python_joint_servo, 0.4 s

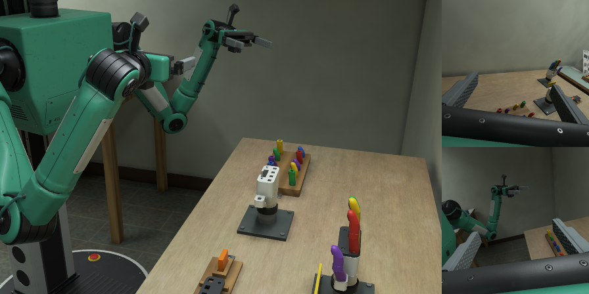R joints 48 21 -9 107 -66 84 -28, 521 -101 1200, -16 98 -7, 99 16 -4, 110. L joints 6 33 48 132 -98 75 -10, 471 457 1131, 92 -39 -7, -38 -92 10, 110. Torso joints 583. Base. Camera 1125 -936 1431, -45 80 -39, 87 49 1
right.servo_j([0.842, 0.369, -0.151, 1.866, -1.144, 1.470, -0.484])
right.gripper.move(0.110)
left.servo_j([0.108, 0.573, 0.839, 2.300, -1.719, 1.302, -0.173])
left.gripper.move(0.110)
torso.move(0.583)
base.move(0.000, 0.000, 0.000)

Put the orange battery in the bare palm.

right.servo_j([0.839, 0.371, -0.147, 1.865, -1.140, 1.472, -0.487])
left.servo_j([0.109, 0.575, 0.835, 2.305, -1.723, 1.301, -0.167])
base.move(-0.009, 0.029, -0.029)
